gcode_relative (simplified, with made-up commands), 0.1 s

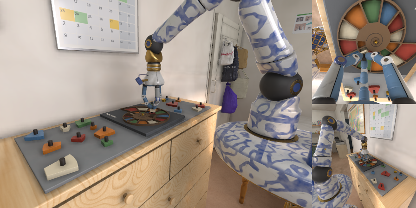R 471 168 77, 0 0 -100, 90 -44 0, 7, tips 0 -12 147, 11 6 146, -9 6 146. Base. Camera 26 662 266, 63 -73 -27, -75 -66 2

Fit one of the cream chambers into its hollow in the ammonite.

G91 G1 X0.2 Y-0.7 Z-2.7 A0.0 B0.0 C0.0 S0.0
M100 (thumb) 0.0 -1.0 1.0
M100 (index) 1.0 1.0 1.0
M100 (middle) -2.0 1.0 2.0
